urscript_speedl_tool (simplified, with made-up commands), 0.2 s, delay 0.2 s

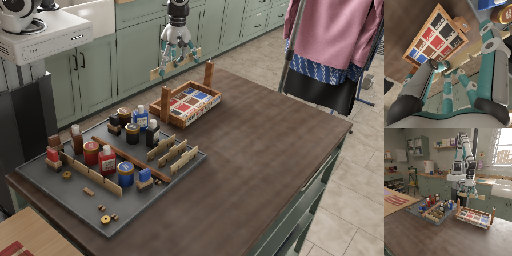R -12 593 1266, -1 100 0, -73 -1 69, 3, tips 0 -8 146, 89 -29 145, 6 8 147, -6 8 147, -90 -29 145. Base. Camera 1683, 5 57 82, 100 -9 0

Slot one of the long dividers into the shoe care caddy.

speedl(in_tool([-0.051, 0.006, 0.203, 0.02, 0.00, -0.11]), a=5)
rq_move(255)
set_thumb([0.000, 0.000, 0.000])
set_index([0.000, 0.000, 0.000])
set_middle([0.000, 0.000, 0.000])
set_ring([0.000, 0.000, 0.000])
set_little([0.000, 0.000, 0.000])
set_base([0.000, 0.000, 0.00])
